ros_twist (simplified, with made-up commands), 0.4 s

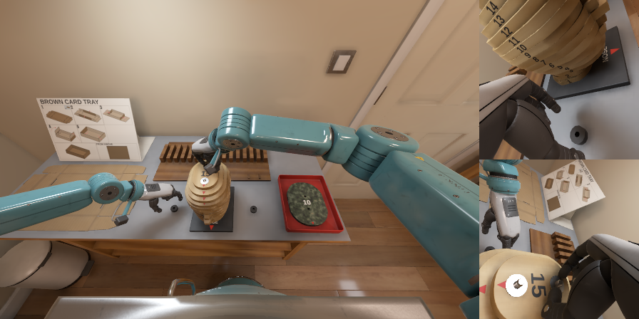R 447 102 221, 1 0 -100, 62 79 1, 9, tips 17 30 106, 18 64 107, 6 44 65. L 399 264 57, 0 0 -100, -58 82 0, 43, tips 15 -7 125, 15 -86 126, 6 -43 75. Base. Head 0 49. Camera 126 0 622, 66 0 -75, 0 -100 0

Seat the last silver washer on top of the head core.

right_twist: {linear: {x: 0.000, y: 0.000, z: -0.004}, angular: {x: 0.00, y: 0.00, z: 0.00}}
right_gripper: {position: 0.005}
right_thumb: {thumb_x: 0.000, thumb_y: 0.000, thumb_z: 0.000}
right_index: {index_x: 0.000, index_y: 0.002, index_z: 0.001}
right_middle: {middle_x: 0.000, middle_y: 0.000, middle_z: 0.000}
left_twist: {linear: {x: 0.000, y: 0.000, z: 0.000}, angular: {x: 0.00, y: 0.00, z: 0.00}}
left_gripper: {position: 0.043}
left_thumb: {thumb_x: 0.000, thumb_y: 0.000, thumb_z: 0.000}
left_index: {index_x: 0.000, index_y: 0.000, index_z: 0.000}
left_middle: {middle_x: 0.000, middle_y: 0.000, middle_z: 0.000}
cmd_vel: {linear: {x: 0.000, y: 0.000}, angular: {z: 0.000}}
head: {pan: 0.00, tilt: 0.00}
